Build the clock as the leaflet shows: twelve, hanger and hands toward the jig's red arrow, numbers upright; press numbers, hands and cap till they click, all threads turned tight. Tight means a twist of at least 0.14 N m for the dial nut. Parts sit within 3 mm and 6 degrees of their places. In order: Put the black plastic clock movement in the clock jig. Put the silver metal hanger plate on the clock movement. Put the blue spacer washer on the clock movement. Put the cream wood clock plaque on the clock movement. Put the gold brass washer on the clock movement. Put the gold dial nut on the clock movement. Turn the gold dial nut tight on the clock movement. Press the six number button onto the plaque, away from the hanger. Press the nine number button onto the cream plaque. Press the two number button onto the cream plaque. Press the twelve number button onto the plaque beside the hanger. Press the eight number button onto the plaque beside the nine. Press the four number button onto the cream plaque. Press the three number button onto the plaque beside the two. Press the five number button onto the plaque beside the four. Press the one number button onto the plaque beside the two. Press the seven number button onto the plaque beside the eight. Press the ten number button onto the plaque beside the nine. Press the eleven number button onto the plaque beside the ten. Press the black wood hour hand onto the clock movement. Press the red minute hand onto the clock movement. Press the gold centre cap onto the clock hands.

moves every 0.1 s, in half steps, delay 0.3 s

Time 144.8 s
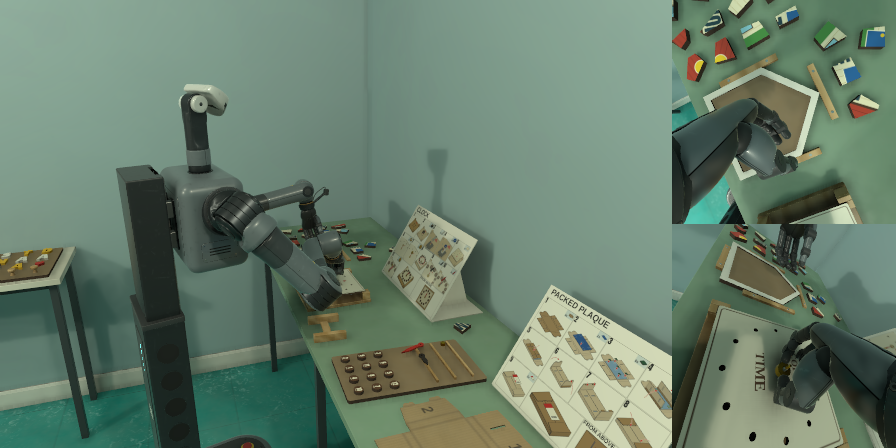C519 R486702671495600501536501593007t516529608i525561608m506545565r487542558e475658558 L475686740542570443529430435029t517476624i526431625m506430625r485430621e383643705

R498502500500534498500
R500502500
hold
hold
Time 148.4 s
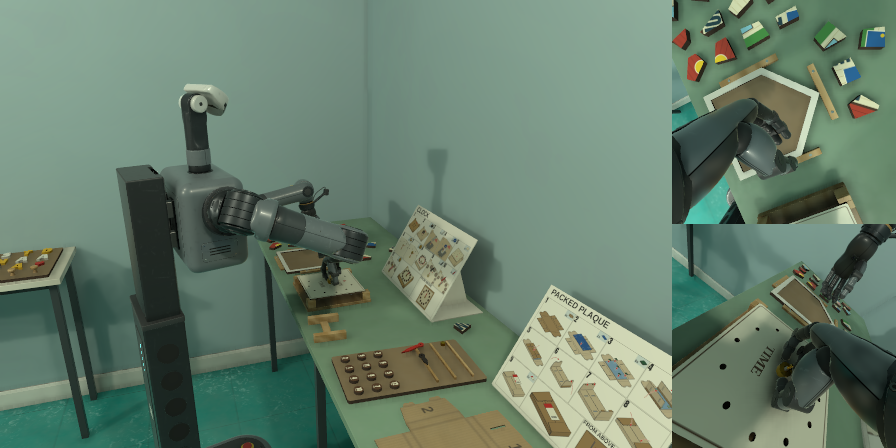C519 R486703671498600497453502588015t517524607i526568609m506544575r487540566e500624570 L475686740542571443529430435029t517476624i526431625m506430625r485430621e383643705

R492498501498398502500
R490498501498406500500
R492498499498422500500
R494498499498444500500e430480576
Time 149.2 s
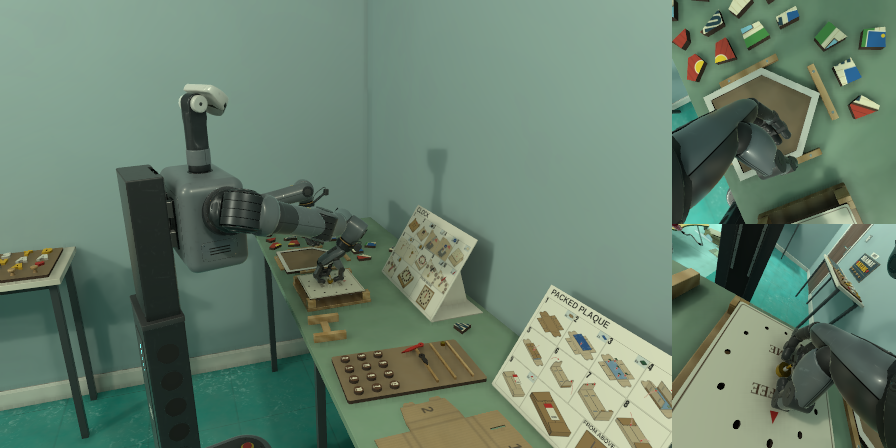C519 R484702672502600496401501487015t517524607i526568609m506544575r487540566e478622605 L475687740542571443529430435029t517476624i526431625m506430625r485430621e383643705

hold
hold
R500498500498502500500t500505500i499495500
hold
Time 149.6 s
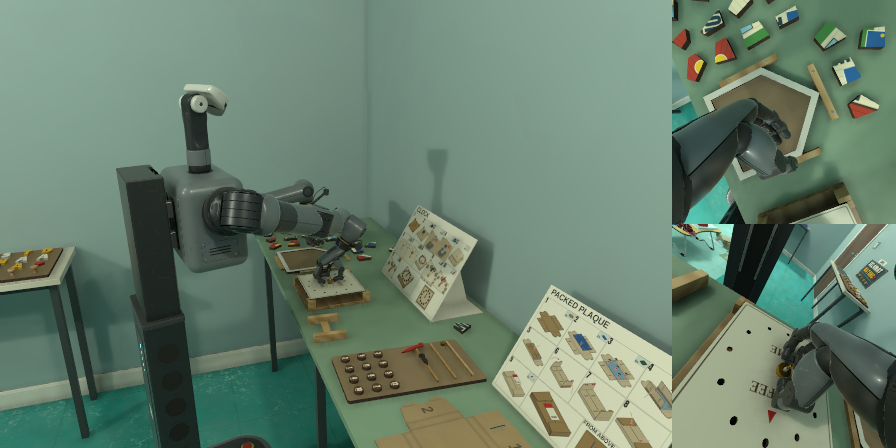C519 R484702671502600496401502485015t517524607i526568609m506544575r487540566e478622605 L475686740542571443529430435029t517476624i526431625m506430625r485430621e383643705

Ri499495500
R498500500500504500500t501499500i500500499
R498500500500520500500t501501499i500499499m500500499r500500499
R500500500500540500500t501502499i500498499m500500497r500500497
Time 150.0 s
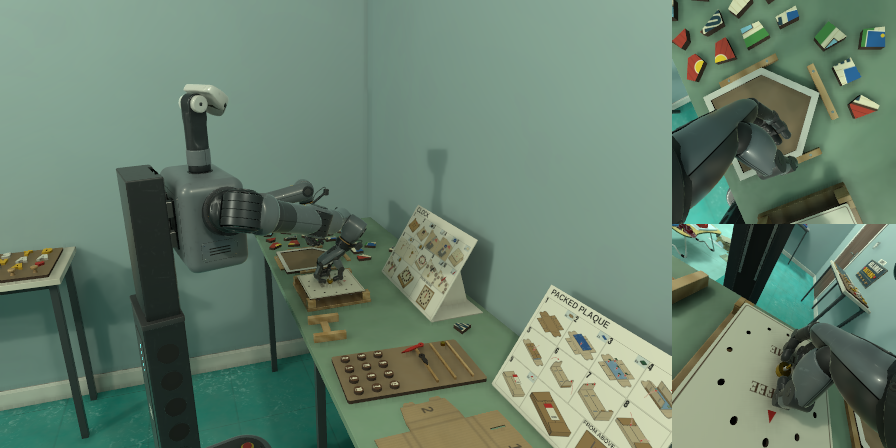C519 R484702671502600495401501486010t517527607i525564609m506544575r487540566e477622605 L475686740542571443529430435029t517476624i526431625m506430625r485430621e383643705

R504500499500566500500i500497499e572506421
R504500499502588500500t501503499m500500497r500500497
R502498498502580502500t501503499i500498499m500500497r500500497
R500498498502542502500m500500497
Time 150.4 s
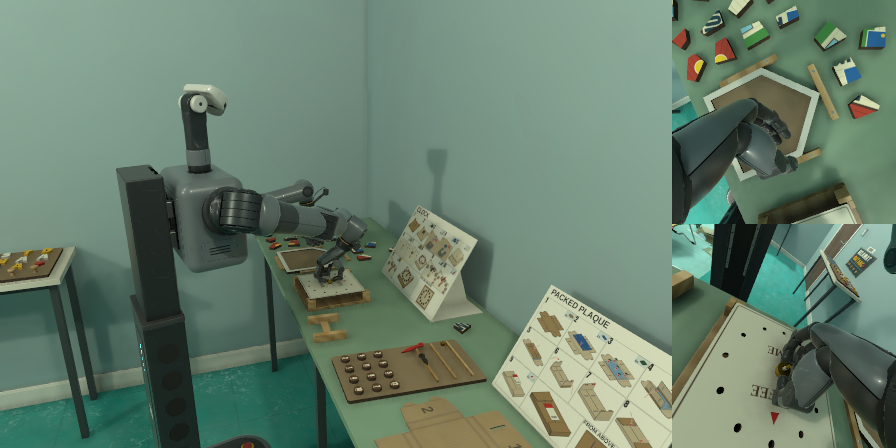C519 R484702672501600494400502508009t517528607i525562608m506544573r487541564e487623595 L475687740542570443528430435029t517476624i526431625m506430625r485430621e383643705

Rt501506499i500495499m500500497r500500497
Rm500500497
Rm500500497r500501497
Rt501506498m500500497
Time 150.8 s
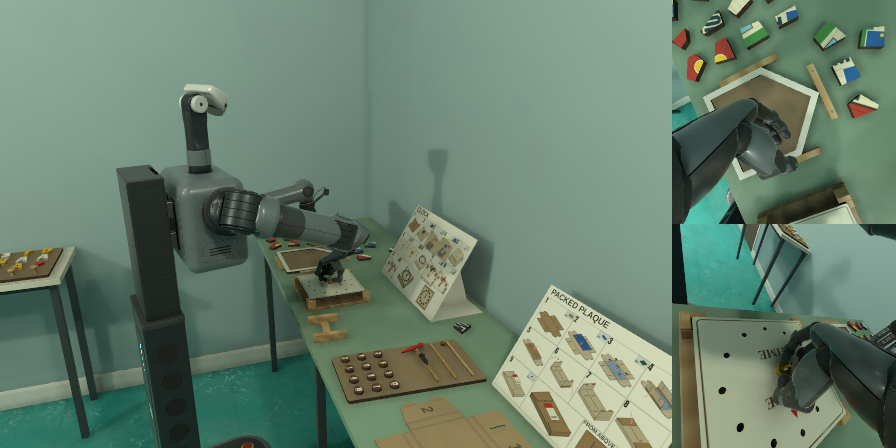C519 R485702671499600495413502550007t517529607i525561608m506544569r487541561e495624583 L475686739542571443529430435029t517476624i526431625m506430625r485430621e383643705

Rt501505498
Rt501502499i500498499m500500499
R500500500500498500500t500499500i500500499m500500502r500499501
R500500498500486500500t500498500i500501500
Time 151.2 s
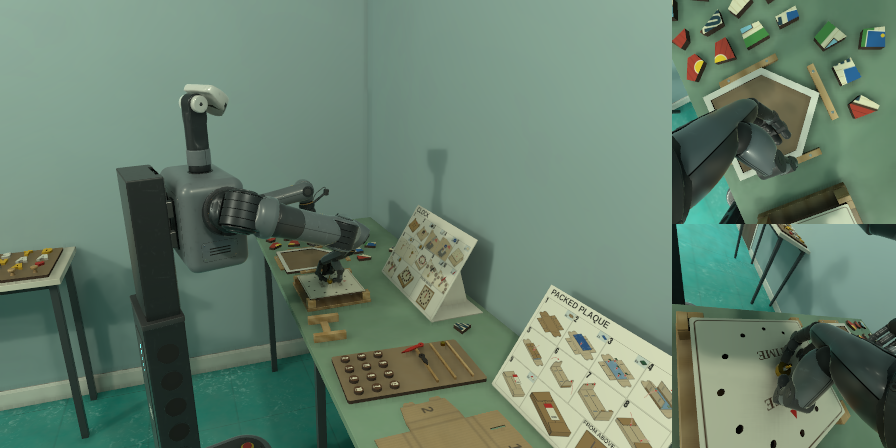C519 R485702671499600495413502550007t517529607i525560608m506544566r487541558e495624583 L475686740542571443529430435029t517476624i526431625m506430625r485430621e383643705

R498498498500470500500t500498500i500502500
R498498498500448500500t500497500i500502500
R498500498500426498500t500496501i500504500
R498502498500424498500t501497500i501505500m500500502r500500502
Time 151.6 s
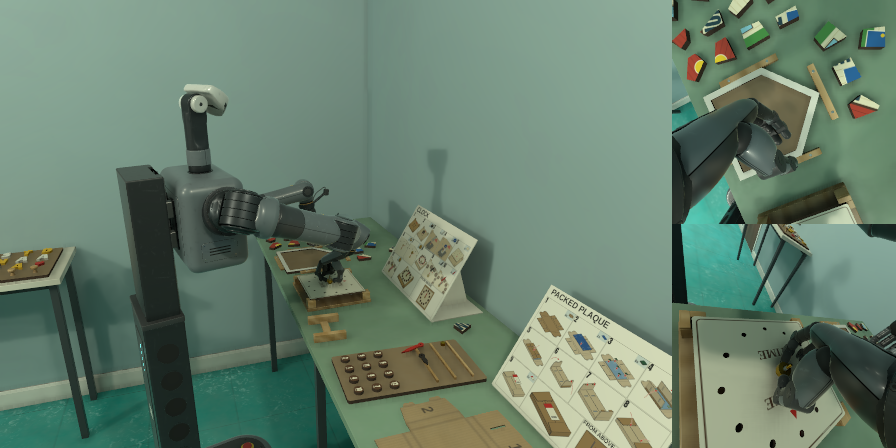C519 R485702671499600495410501543009t516527607i525561608m506544567r487541559e493624586 L475686740542571443529430435029t517476624i526431625m506430625r485430621e383643705

R498500500498436500500t501499500m500500505r500500505
R498500498498460500500i500503501m500500506r500500506
R497498496t500501500m500500505r500500505
Rr500500503
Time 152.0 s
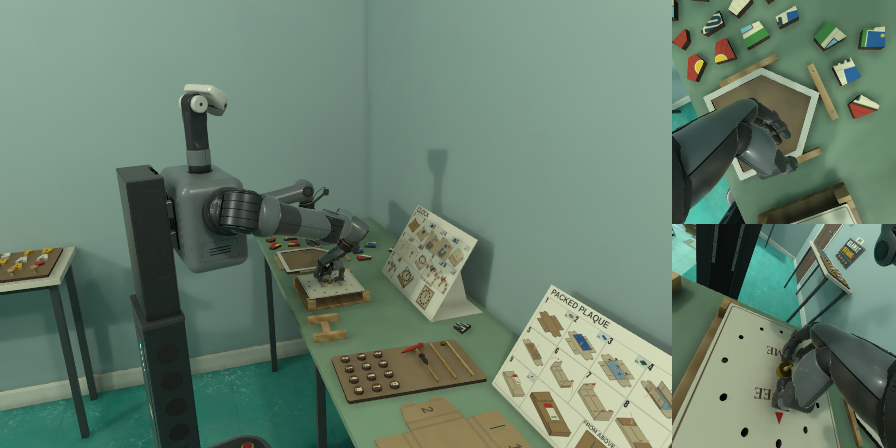C519 R485702671501600496400501494015t517524608i526566608m506544568r487540560e478623604 L475687740542571443529430435029t517476624i526431625m506430625r485430621e383643705

Rr500500502
Rm500500501
hold
R498500502
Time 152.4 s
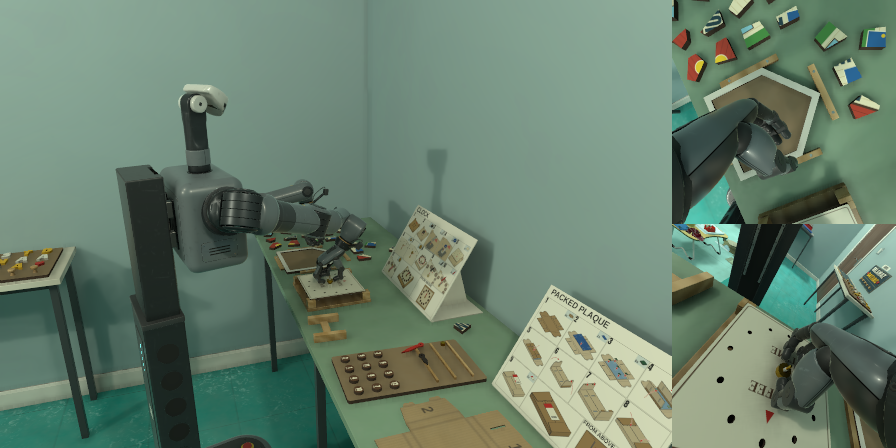C519 R484702671502600495402501482015t517524608i526568609m506544574r487540566e476622606 L475686740542571443529430435029t517476624i526431625m506430625r485430621e383643705

hold
hold
R500500500t500501500i500499500
Rt500505500i499495500
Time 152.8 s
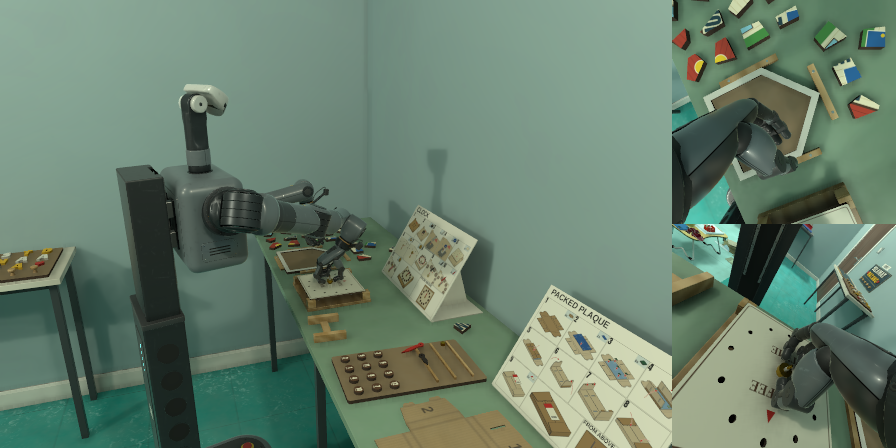C519 R484702671502600495402501482015t517524608i526568609m506544575r487540567e475622607 L475686740542570443528430435029t517476624i526431625m506430625r485430621e383643705

hold
R500500500500504500500i499495500
R500500500502520500500t500500499i500500499
R500500500502540500500t501502498i500498498m500500498r500500498e565506443
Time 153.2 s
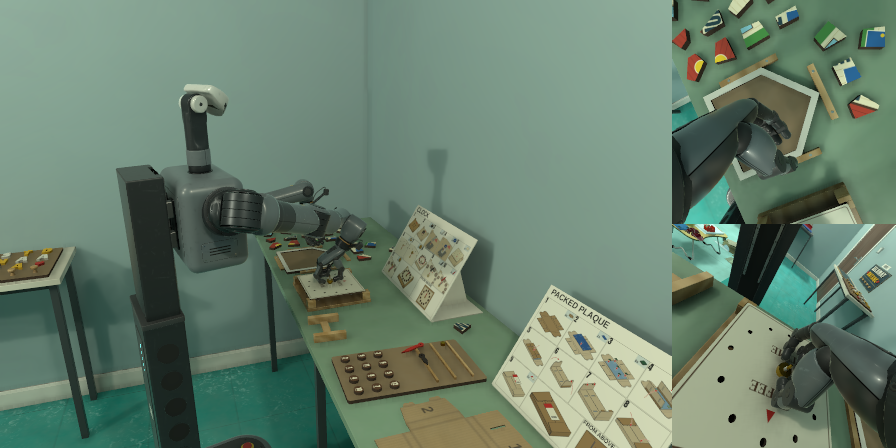C519 R484702671502600495402501482011t517526608i526565609m506544575r487540567e475622607 L475686740542570443529430435029t517476624i526431625m506430625r485430621e383643705

R504500499500568500500t501504498i500497498m500500497r500500497
R504500499500592500500
R504498497502604502500m500500497r500500497e577504384
R504498497502606502500t501505499i500496499m500500497r500500497
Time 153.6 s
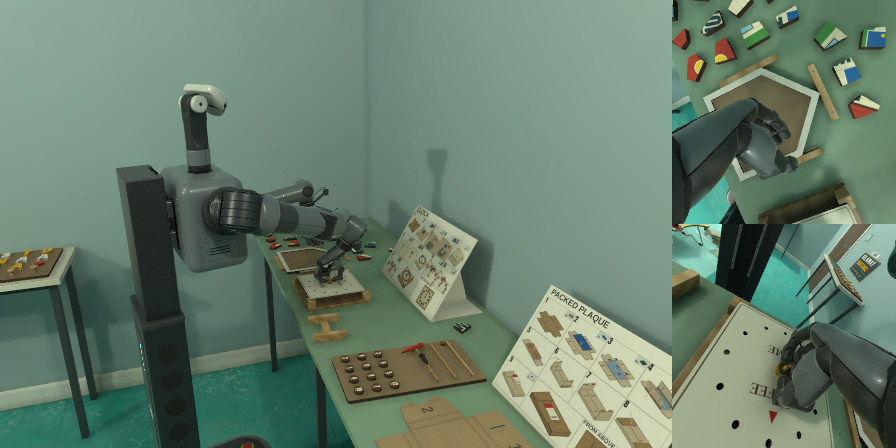C519 R484702672502600495400502504009t517527607i525563608m506544574r487540566e486623596 L475686740542570443529430435029t517476624i526431625m506430625r485430621e383643705

R504498497502592502500i500495499m500500497
R500498500504580501500t501505499m500500497r500500497e532476441
R500500498502574502500t501506498m500500497e521486447
R500500498502572502500i499495498m500500497r500501497e507518449
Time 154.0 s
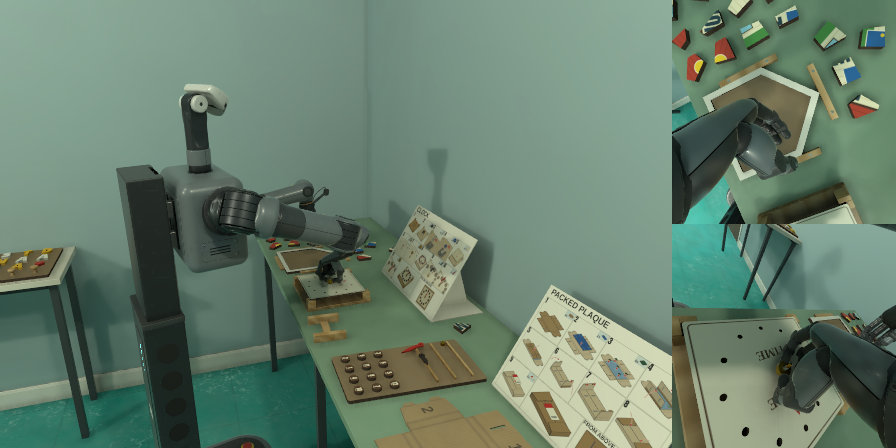C519 R485703671498600494430503571007t517529607i525561608m506544570r487540562e499622574 L475686740542570443528430435029t517476624i526431625m506430625r485430621e383643705

R500500498502570502500m500500497
R498500498502574502500m500500497r500501498
R498500498502586500500
R499500496502602498500
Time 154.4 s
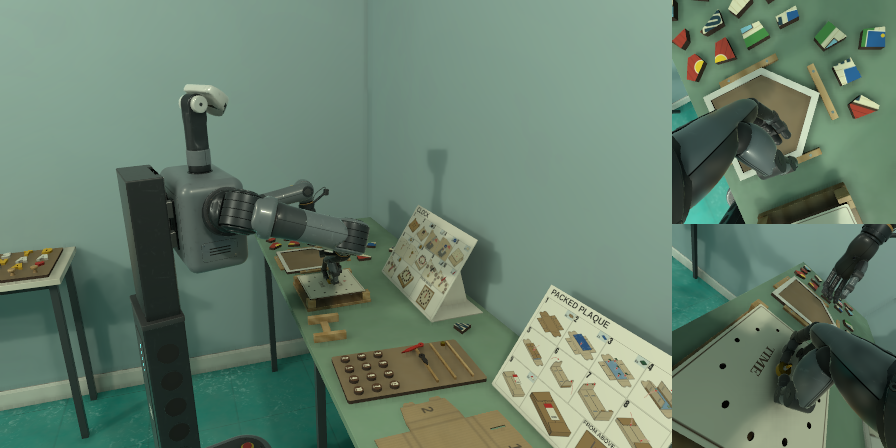C519 R486703671495600496477502597006t516530607i525561608m506544566r487541559e501624564 L475687740542570443528430435029t517476624i526431625m506430625r485430621e383644705

R499500496502608498500m500501499r500501499
R499500496502610498500
R500500498502610498500e434560546
R498500498502608498500
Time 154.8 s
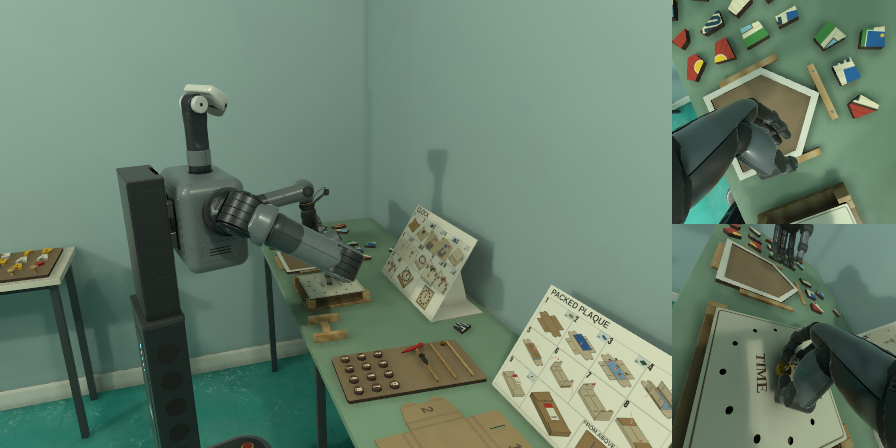C519 R486703670494600500543502590006t516530607i525561608m506544564r487542557e491643559 L475686740542571443529430435029t517476624i526431625m506430625r485430621e383644705

R497500496500604498500e439526573
R497502496498598500500t503505499
R498500498498582500500
R496500499498564498500i500496498e455504555
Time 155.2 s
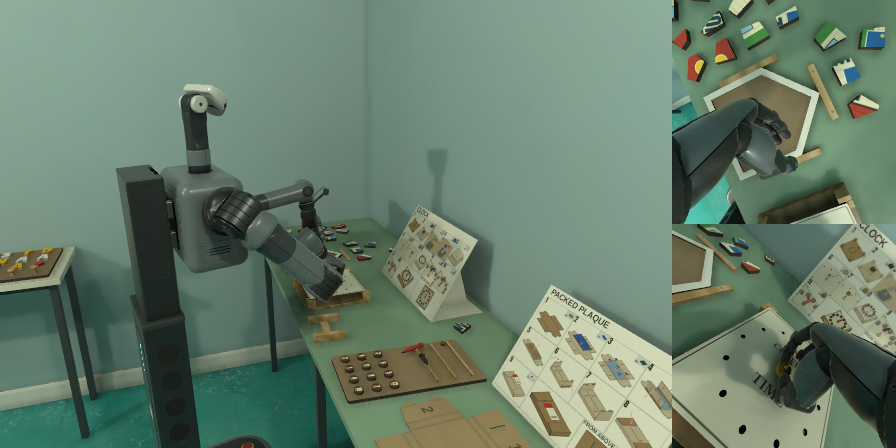C519 R485703670496600505595502532006t516530607i525561608m506545563r486543556e478653571 L475686740542571443529430435029t517476624i526431625m506430625r485430621e383643705

R498502498498536498500
R500500500500512498500
R500500500
Rt502504499
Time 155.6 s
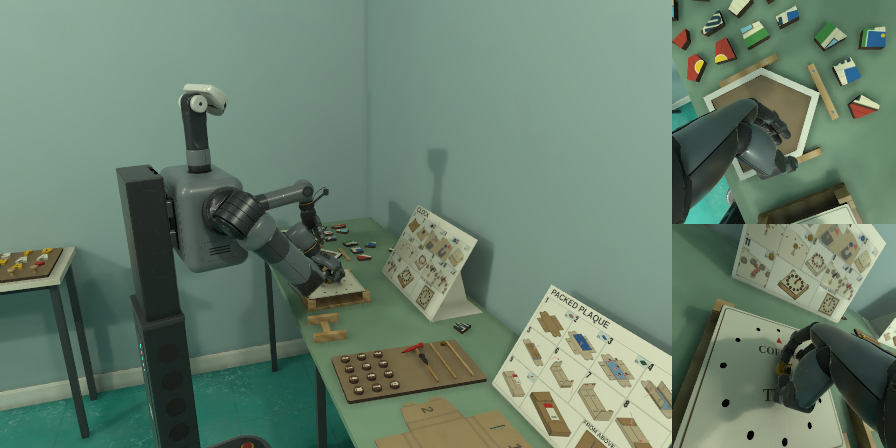C519 R485703670500600506597502477006t517530607i525561608m506545563r486543556e469655582 L475687740542571443529430435029t517476624i526431625m506430625r485430621e383644705

Rt501502499i500497499m500500501r500500501
Rm500500503r500499502
Rr500499503
R502502500m500499503
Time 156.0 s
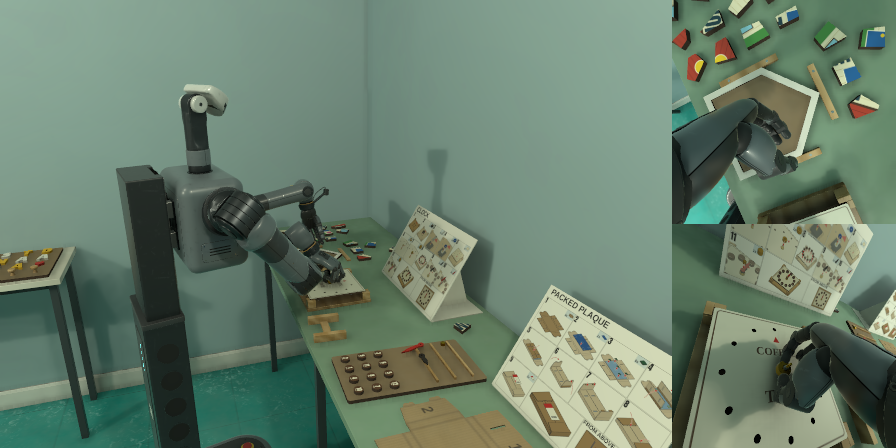C519 R485702670500600506597501475007t517530607i525561608m506545563r486543556e468655582 L475686740542571443529430435029t517476624i526431625m506430625r485430621e383643705

hold
Rr500500501
hold
hold
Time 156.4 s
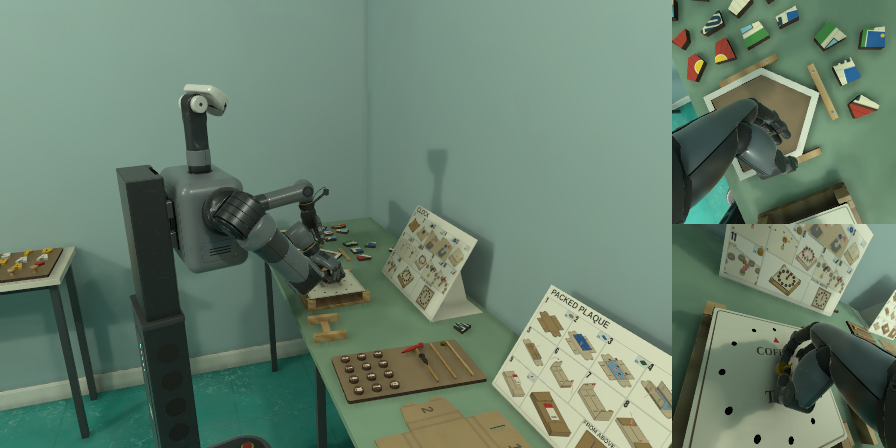C519 R485703670500600506597501475006t517529607i525561608m506544567r487542559e468655582 L475686740542571443528430435029t517476624i526431625m506430625r485430621e383643705

Rt501501500i500499500
R502500500500496500500t500501500i500500501
R502500500500480500500t500499500i500501500
R502500500500460500500t500498500i500502500
R502500502500434500500t500497500i500502499e549490449
R504498501500412500500t500497501i500503500
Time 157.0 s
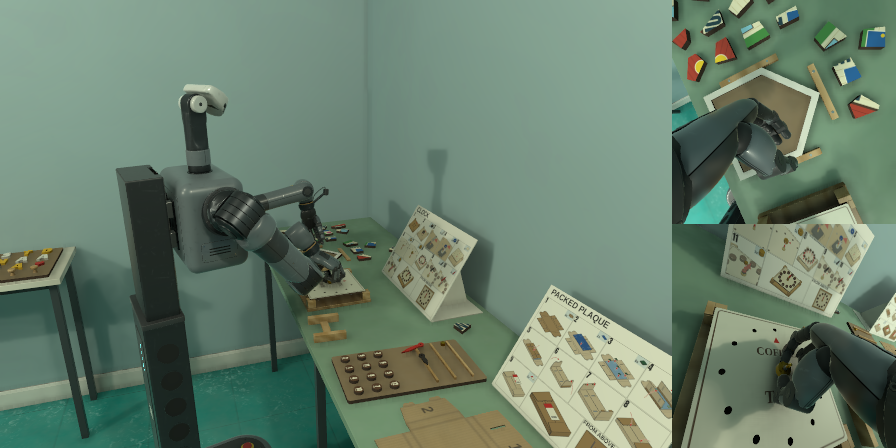C519 R485703670500600506598501482007t517529607i525562609m506544567r487542560e470655581 L475686740542570443528430435029t517476624i526431625m506430625r485430621e383643705

R502498502500400500500t500496500i500504500
R500498502500396500500i500503500e567458432
R501498504500394500500t500499500i500503500m500500503r500499502
R501496506500394500500m500500505r500499504
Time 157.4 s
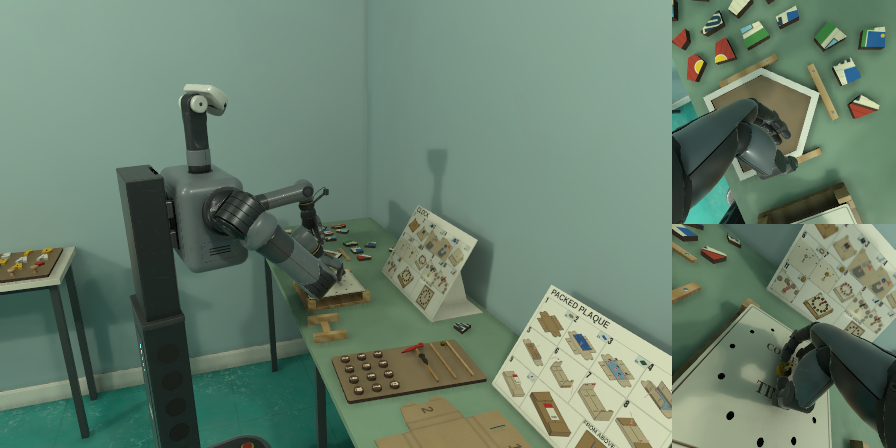C519 R486703670497600504591501541013t517525608i526565609m506544567r487542560e482651568 L475686740542570443528430435029t517476624i526431625m506430625r485430621e383643705

R499498506500394502500m500500506r500499505e560426480
R497498505500396502500t501501500
R499496504502412502500m500500503r500500503
R499496504502426502500
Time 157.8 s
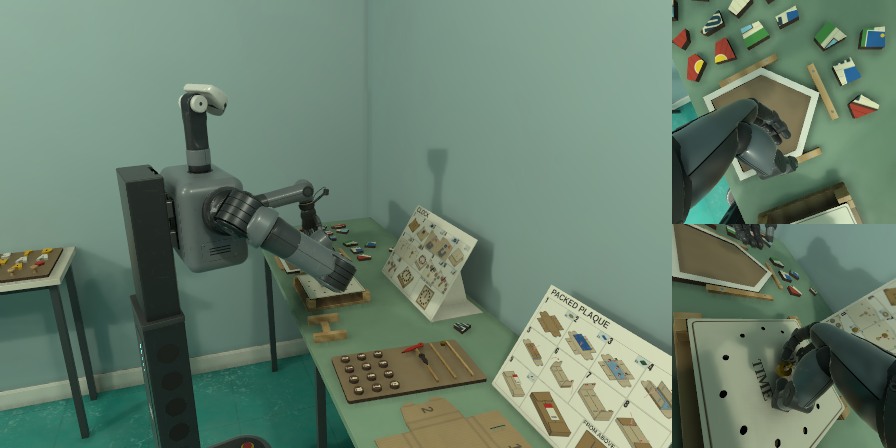C519 R486703670496600500535502594015t517524608i526568609m506544572r487540564e495638559 L475686740542571443529430435029t517476624i526431625m506430625r485430621e383643705

R501498504500432500500
R503498504500434500500
R501496504498434500500
R496496503498434500500e481526535
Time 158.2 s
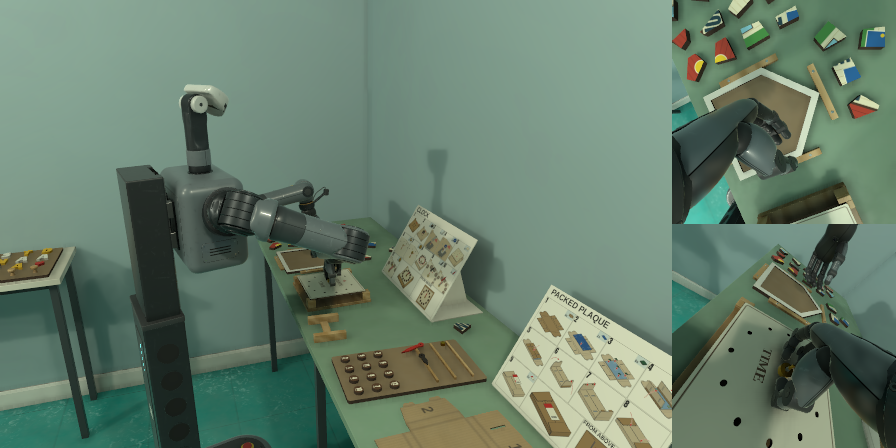C519 R486703671497600498475501597015t517524608i526568609m506544575r487540566e502621566 L475686740542571443529430435029t517476624i526431625m506430625r485430621e383644705

R494498501498422500500
R494502499498406500500
R492498503498400502500
R492498503498402500500
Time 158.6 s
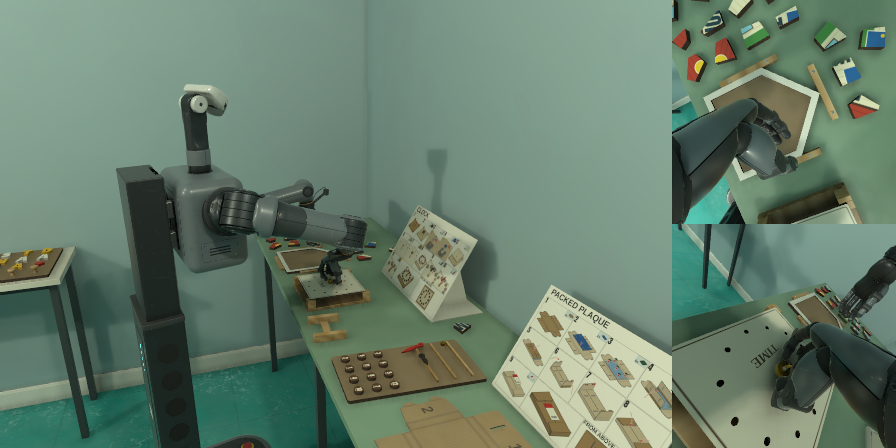C519 R486703671499600496430502572015t517525608i526568609m506544575r487540567e499622575 L475686740542571443529430435029t517476624i526431625m506430625r485430621e383643705

R492498501498416500500
R494500497498432500500
R495498497498456498500
hold
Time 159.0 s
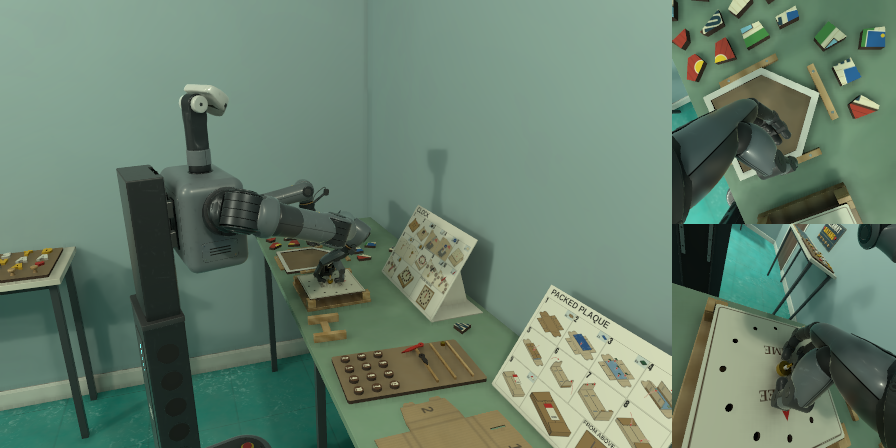C519 R485703671500600496400501509015t518525608i526568609m506544575r487540567e486624596 L475687740542571443529430435029t517476624i526431625m506430625r485430621e383643705

hold
hold
R502500500t500501500i500499500
R500500500498500500500t500505500i500495500
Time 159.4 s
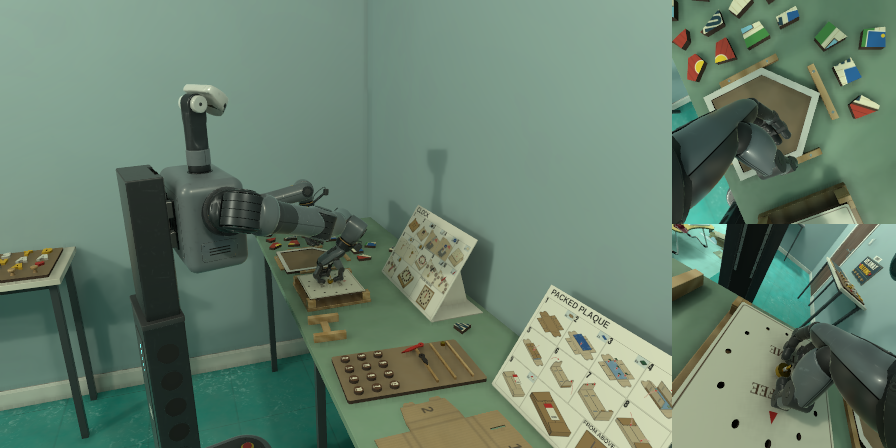C519 R484702671502600496401501490015t518525608i526568609m506544575r487540567e480623603 L475686740542571443529430435029t517476624i526431625m506430625r485430621e383643705

R500500500
R500500500500504500500i500495500
R500500502500520500500t500499500i500500499
R500500500500540500500t500500499i500499499m500500499r500500499e548502453
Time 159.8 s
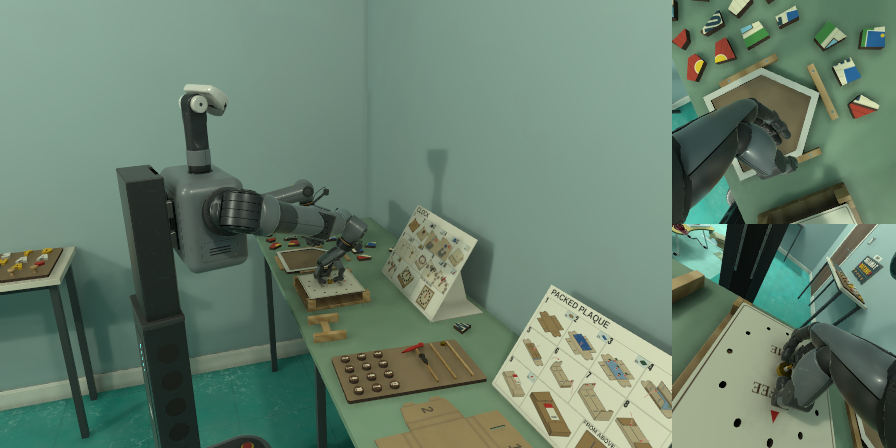C519 R485702671502600495401501490010t517528608i526564609m506544575r487540567e479623604 L475686740542570443529430435029t517476624i526431625m506430625r485430621e383643705

R502500500500566500500t500503498i500497498m500500497r500500497
R506500499500588500500t501504498
R506498499502600500500t501506498i500495498m500500497r500500497e569500389
R504498497502602500500i500495499m500500497r500500497
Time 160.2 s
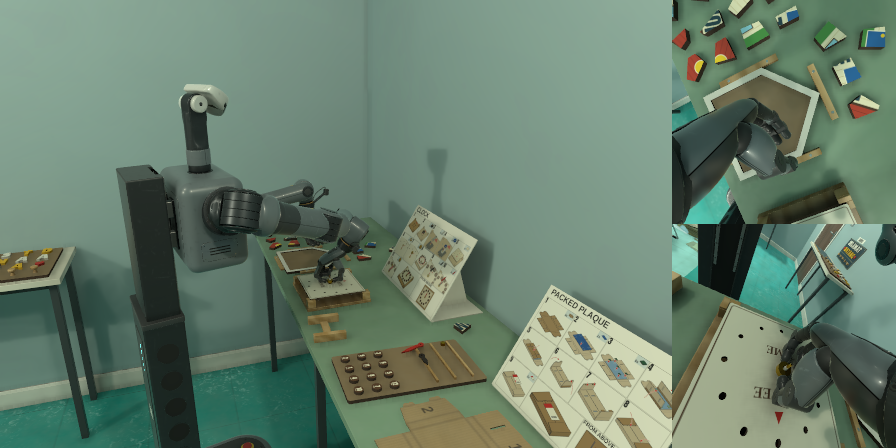C519 R485703671501600494402502519008t517528607i525562608m506544573r487541565e488623594 L475686740542570443528430435029t517476624i526431625m506430625r485430621e383643705

R502498498502592502500m500500497r500500497
R500498500504578501500m500500497r500500497e529472446
R500500498504572499500t501505498i500495498m500500497r500500497e518488453
R500500498502570500500m500500497e503524451
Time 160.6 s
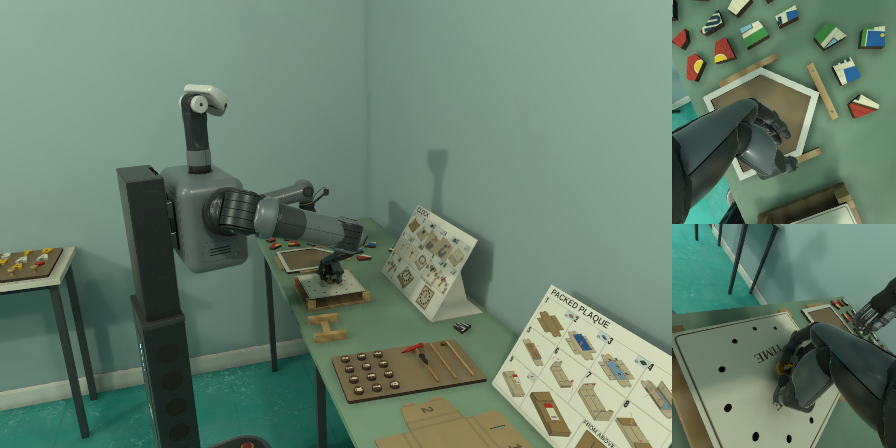C519 R486703671497600494439503579006t517530607i525561608m506544570r487541562e500622574 L475686740542570443528430435029t517476624i526431625m506430625r485430621e383644705

R498500498502568502500t501506498i499494498m500500497r500501498
R498500498502572500500
R500500498502584500500m500501498r500501498
R499500496502598500500
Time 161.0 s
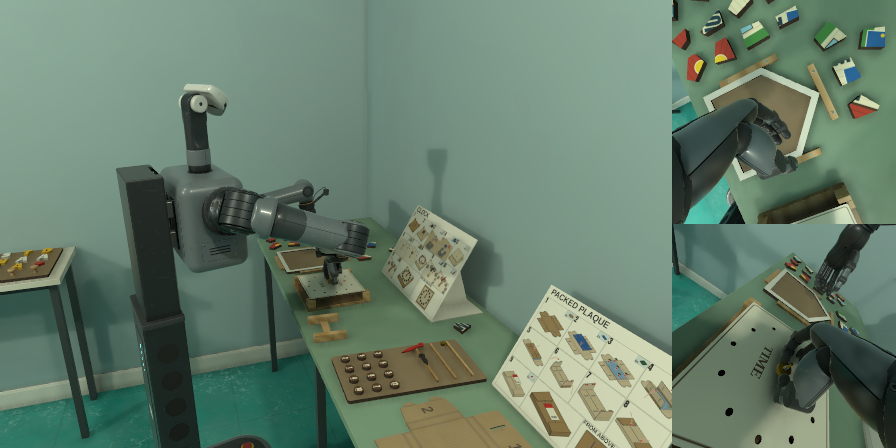C519 R486703671495600497488503599006t516530607i525561608m506544566r487541559e501625564 L475686740542570443529430435029t517476624i526431625m506430625r485430621e383643705

R499500496502606498500
R499500496502608498500t503505499i500495498r500501499e439572529
R499500496500606498500i500496498m500500499
R499502496500606498500
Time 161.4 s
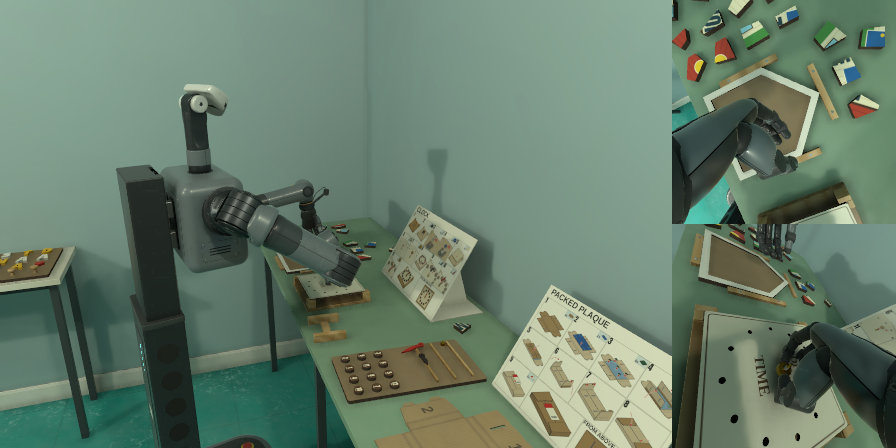C519 R486703670494600501554502584006t516530607i525560608m506545564r487542557e491643560 L475686740542571443529430435029t517476624i526431625m506430625r485430621e383643705

R498502498500602498500t502504498e441526573
R496500499498596498500
R498500498498580498500r500500501
R498502498498562498500t502506498e457504552
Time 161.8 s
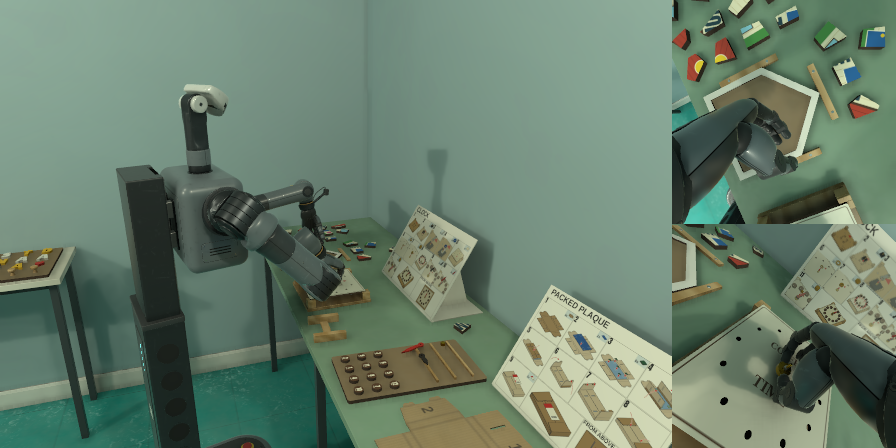C519 R486703670496600505598502522007t517529608i525561608m506545563r486543556e478653571 L475686740542571443529430435029t517476624i526431625m506430625r485430621e383643705

R498500498498536498500i500495498
hold
hold
Rr500500499
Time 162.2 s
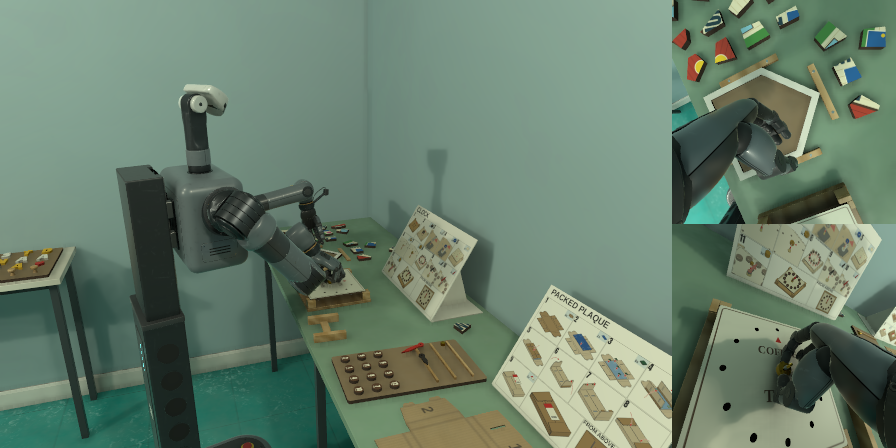C519 R485703670500600505597502476007t517529607i525561608m506545563r486543557e470654582 L475687740542570443529430435029t517476624i526431625m506430625r485430621e383644705

Rt501505499i500496498
Rt500502500i500499500r500501500
R502500500500496500500t500499500i500501500r500500501
R502500500500480500500t500499500i500501500
R502500500500460500500t500498500i500502500
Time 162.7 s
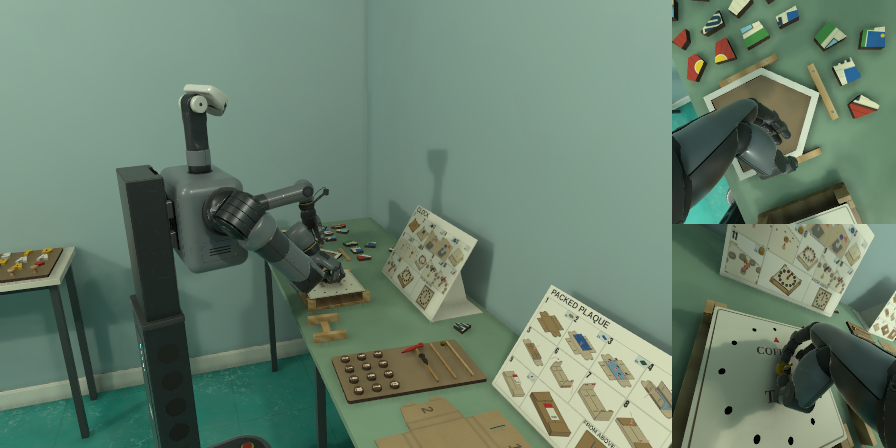C519 R485703669500600505597501476007t517529608i525561608m506545563r486543556e469654583 L475686740542570443529430435029t517476624i526431625m506430625r485430621e383644705

R502500502500434500500t500497500i500502500
R502500502500412500500t500495500i500504500e565478432
R502498502500400500500t500497500i500504500m500500502r500499501
R502496502500396500500i500504500m500500506r500499505
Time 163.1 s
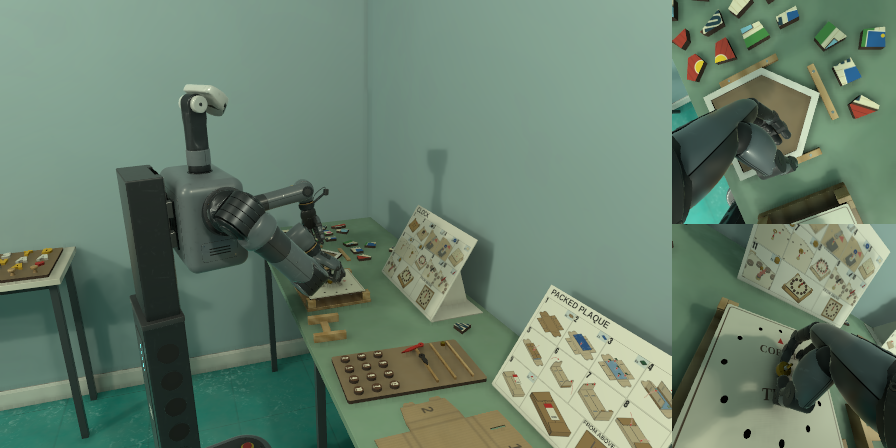C519 R486703670499600504600501505011t517527608i525563609m506545563r486543557e475654576 L475686740542570443528430435029t517476624i526431625m506430625r485430621e383644705

R501498504500394502500m500499508r500498506e565448443
R501498506500394502500t501501500m500499507r500498506
R501498506500394502500m500500505r500499505
R497496505500396502500m500500504e553410503
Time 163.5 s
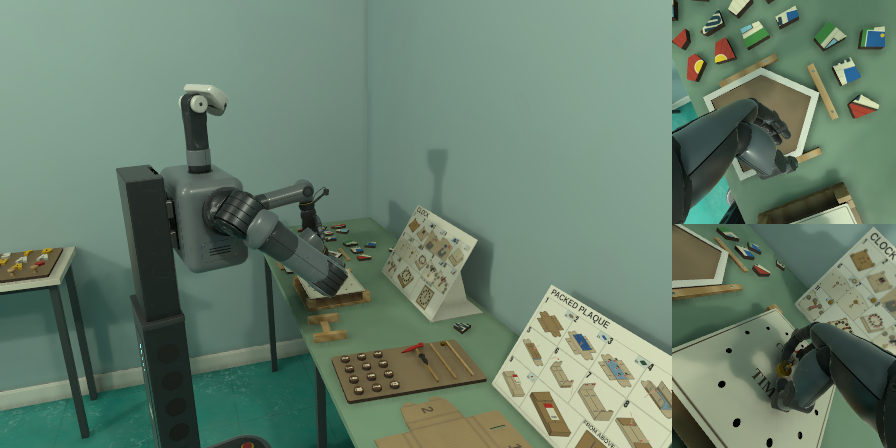C519 R486703670496600501568502573016t517524608i526568609m506544568r487541561e489645562 L475686740542570443528430435029t517476624i526431625m506430625r485430621e383643705

R499496504502410502500
R501496504502426502500r500500501
R501498504500432502500
R503498504498434502500
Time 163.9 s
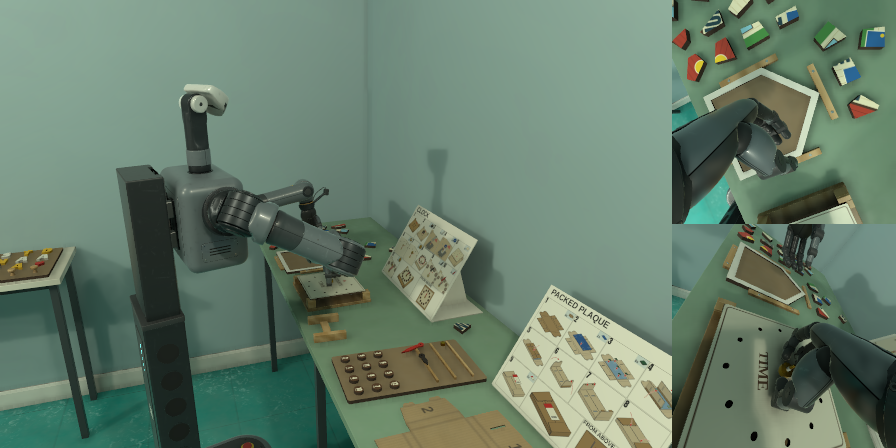C519 R485703671496600498500502600015t517524608i526568609m506544574r487540566e500628562 L475686740542571443529430435029t517476624i526431625m506430625r485430621e383643705

R501498504498436500500
R496498503500434500500e480534531
R496498501498422500500
R496500499498406502500
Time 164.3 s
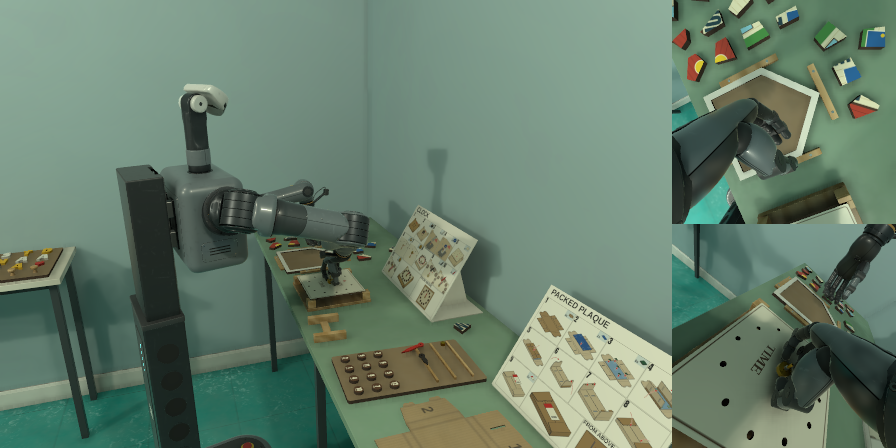C519 R486703671497600496453503588015t518525608i526568609m506544575r487540567e502617572 L475687740542571443529430435029t517476624i526431625m506430625r485430621e383643705

R494498503498400502500
R492500501498402500500
R494498499498416500500
R496498499498432498500
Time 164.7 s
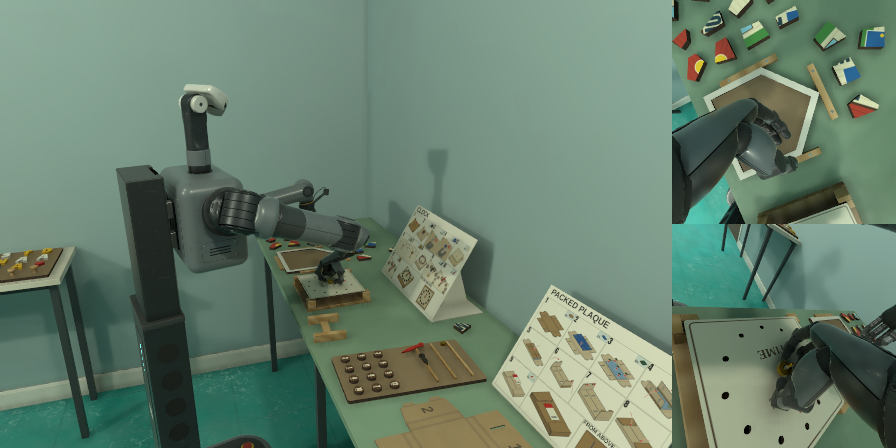C519 R485703671499600495408501540015t518525608i526568609m506544575r487540567e493624586 L475686740542571443529430434029t517476624i526431625m506430625r485430621e383643705

R498498498498456498500
hold
hold
hold
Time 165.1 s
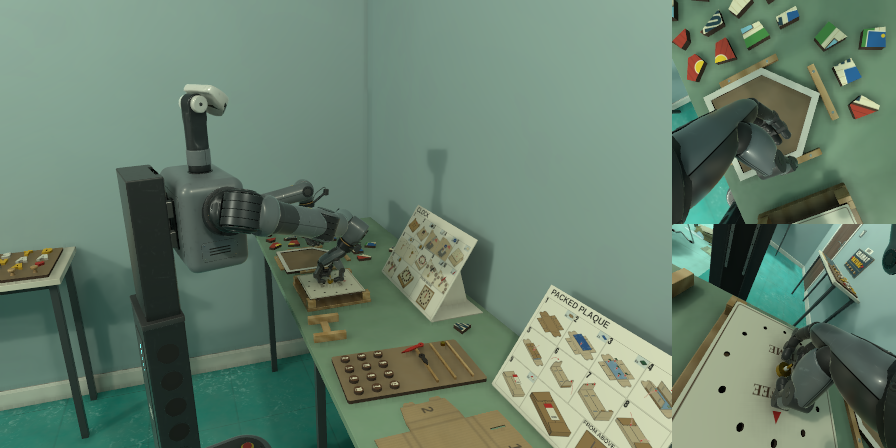C519 R484703671501600496400501491015t518525608i526568609m506544575r487540567e479623603 L475686740542571443529430435029t517476624i526431625m506430625r485430621e383643705

hold
Rt500501500i500499500
R498500500t500505500i500495500
hold
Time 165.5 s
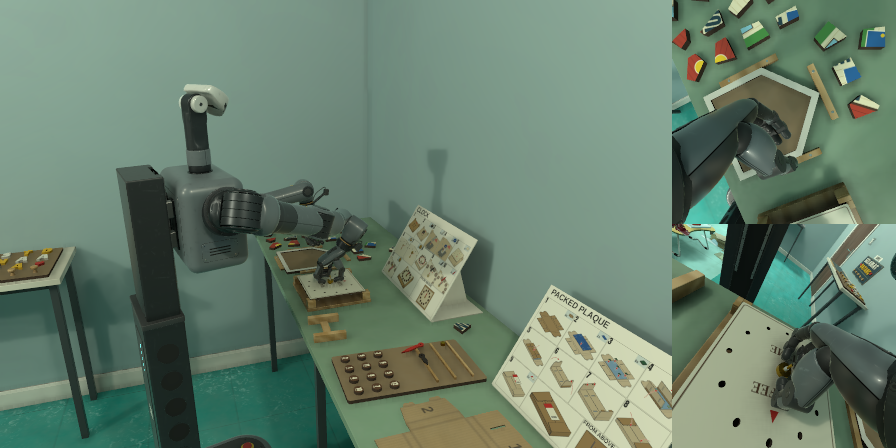C519 R485703671502600495401501490015t518525608i526568609m506544575r487540567e478622604 L475686740542571443529430435029t517476624i526431625m506430625r485430621e383643705

R500500498500504500500i500495500
R500500500500520500500t500499500i500500499
R500500500502540500500t500501499i500499499m500500498r500500498e553506448
R502500500502566500500t501504498i500497498m500500497r500500497
R504500499502588500500m500500497r500500497e575504399
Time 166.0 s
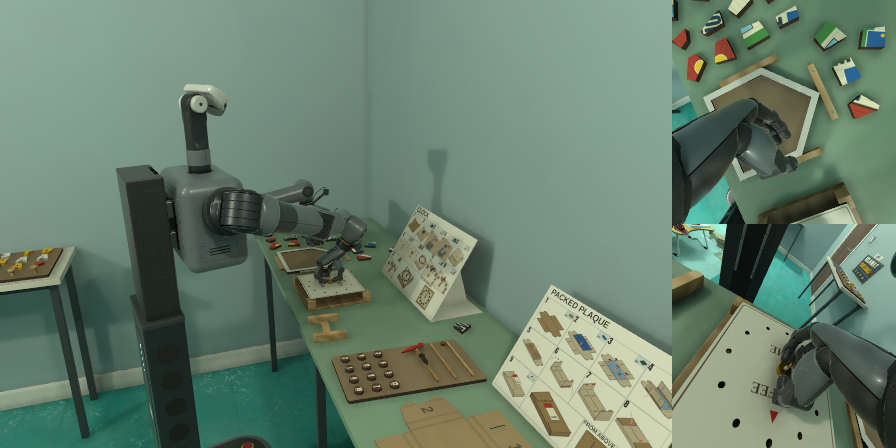C519 R484703671502600495400502493008t517528608i525563609m506544575r487540567e481623602 L475687740542570443529430435029t517476624i526431625m506430625r485430621e383643705

R504500497502600502500t501506498i500495499m500500497r500500497
R504498497502602502500m500500497r500500497
R502498498502590502500m500500497r500500497e540478424
R500498500502578502500t501506498i499495498m500500497r500500497
